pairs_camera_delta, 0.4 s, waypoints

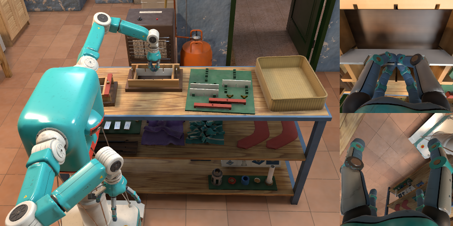R -184 311 1222, 4 76 65, 5 -65 75, 126, tips 0 -73 123, 72 0 123, 0 72 123, -72 0 123. L -93 -263 2062, 0 77 64, 74 -43 51, 2, tips 0 7 122, 8 0 123, 0 -8 123, -8 0 122. Base. Camera 1240, -4 -76 -65

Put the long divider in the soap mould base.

R: index index_x=+0 index_y=+0 index_z=+0 ring ring_x=+0 ring_y=+0 ring_z=+0 | L: position x=+0 y=+18 z=+15 grip=-2 thumb thumb_x=+1 thumb_y=-21 thumb_z=-16 index index_x=-34 index_y=-2 index_z=-33 middle middle_x=+2 middle_y=+33 middle_z=-29 ring ring_x=+31 ring_y=-2 ring_z=-27 | base forward=+0 left=+0 turn_left=+0.0
